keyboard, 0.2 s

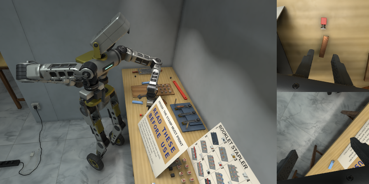R -194 588 609, 0 100 0, 54 0 84, 110. L 120 938 954, 0 100 0, 14 0 99, 37. Base. Camera 1009, 2 63 78, 100 -4 0

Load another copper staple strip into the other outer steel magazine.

L> f8 w1 x7
